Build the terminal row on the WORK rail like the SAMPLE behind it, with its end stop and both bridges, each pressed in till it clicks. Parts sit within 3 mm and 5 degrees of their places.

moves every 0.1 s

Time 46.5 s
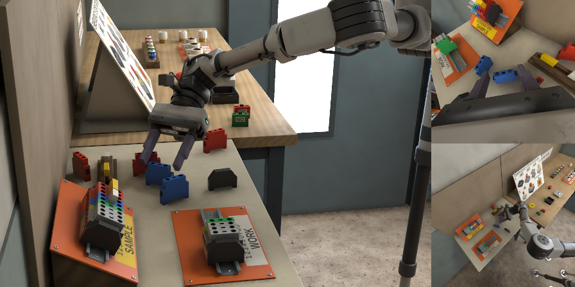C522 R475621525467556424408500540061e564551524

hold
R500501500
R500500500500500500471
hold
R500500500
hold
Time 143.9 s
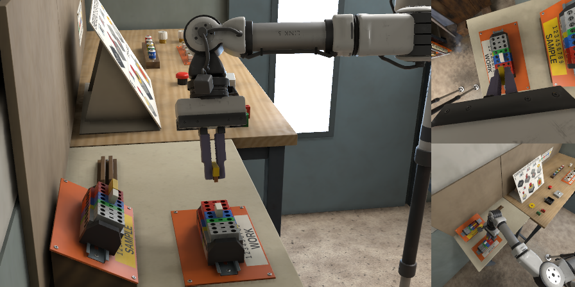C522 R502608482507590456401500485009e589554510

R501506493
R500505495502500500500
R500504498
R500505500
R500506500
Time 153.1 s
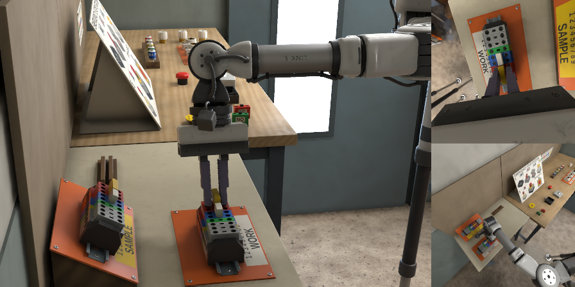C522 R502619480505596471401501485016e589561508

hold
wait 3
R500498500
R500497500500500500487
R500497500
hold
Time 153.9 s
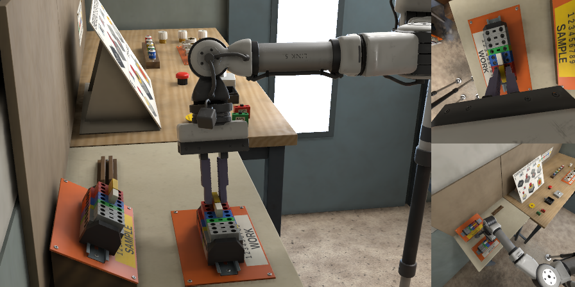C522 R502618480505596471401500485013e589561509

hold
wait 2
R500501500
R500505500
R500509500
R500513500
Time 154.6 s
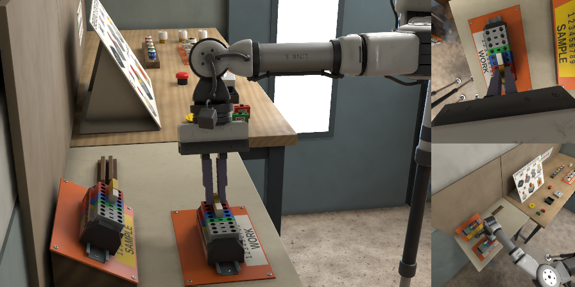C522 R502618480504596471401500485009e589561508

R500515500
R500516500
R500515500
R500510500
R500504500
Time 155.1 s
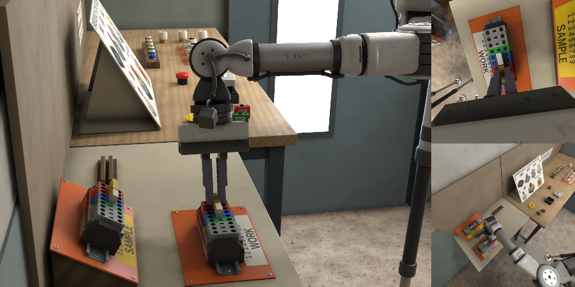C522 R502618480504595471401500485009e589561508

R500501500
R500498500
hold
hold
R500498500500500500500
hold
R500497500
R500496500
hold
hold
R500499500
hold
hold
hold
R500500500
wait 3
R500500500500500500512
hold
hold
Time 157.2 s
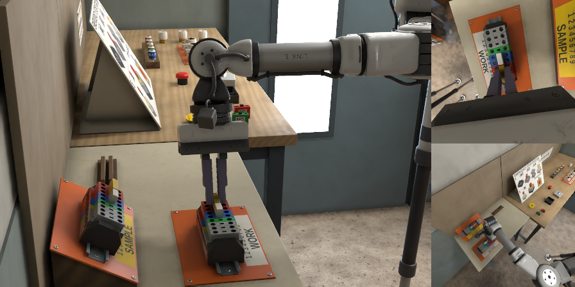C522 R502618480505596471401500485009e590561508

hold
hold
hold
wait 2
R500493501
R500486502498500500500
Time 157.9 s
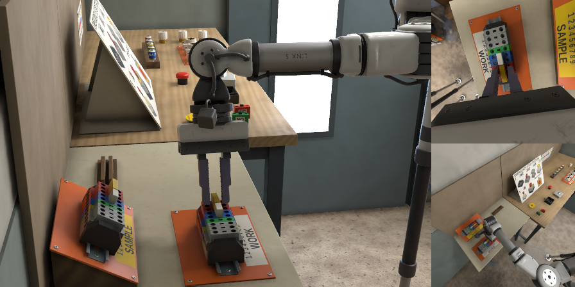C522 R502617480505596471401500485021e589560508

R499478506495500499500
R499475509492500498540
R497471515487500498540
R496470519483500497540
R496470522481500497540
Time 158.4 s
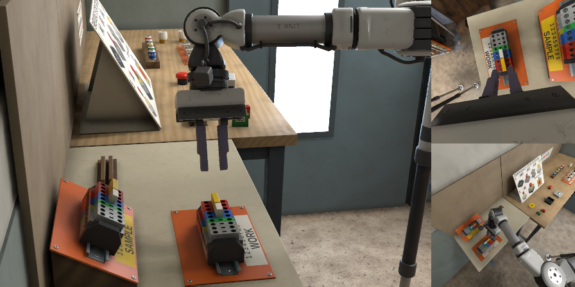C522 R501604486507589454401500485026e588550511

R496473522481500497540
R496477521481500497540
R496481520482500497540
R497487518485500497540
R498492514489500498500
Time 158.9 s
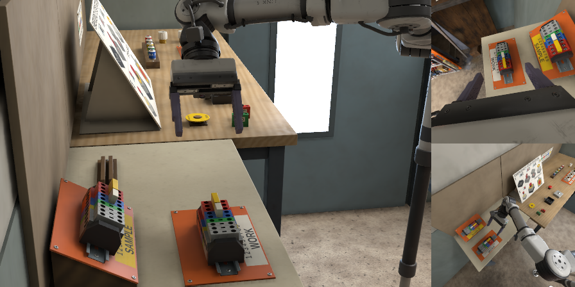C522 R499593497511569428401500485098e581541517

R499496507494500499500
hold
hold
R500500500
hold
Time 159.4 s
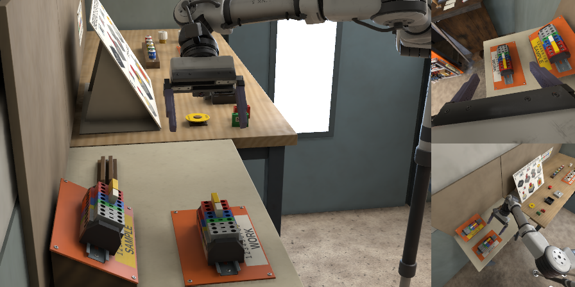C522 R499592499511565425401500485109e579540518

hold
hold
hold
hold
hold
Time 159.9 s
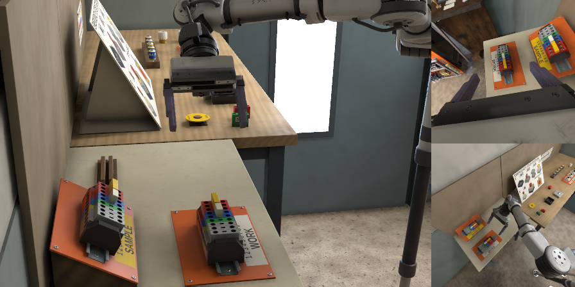C522 R499592499511565425401500485109e579540518

done
